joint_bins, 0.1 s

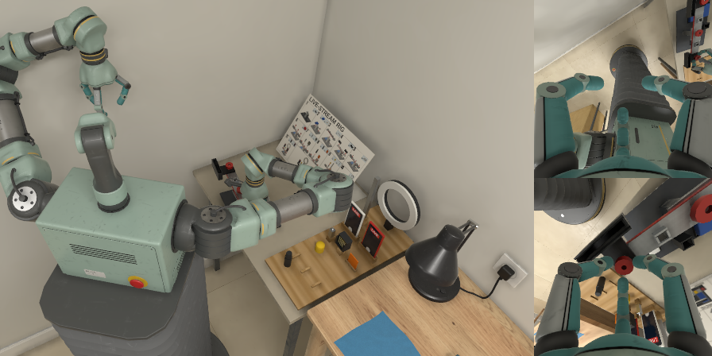R joints 79 55 -99 121 -133 94 -105, 401 -256 171, 0 0 -100, 82 -57 0, 34, tips 0 -24 146, 22 12 147, -22 13 147. L joints 124 38 -79 107 -107 142 -22, 364 170 571, -1 0 -100, 69 -72 -1, 59, tips 0 38 139, 32 -19 139, -32 -19 139. Torso joints 494. Base. Camera -520 -392 1340, 68 7 -73, 17 -98 6

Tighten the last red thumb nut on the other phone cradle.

130 128 124 128 129 125 109 41 128 134 129 122 125 128 134 124 128 128 128 128 128 128 128 128 106 128 128 128 128 128 128 128 128 128 128 128 128 128
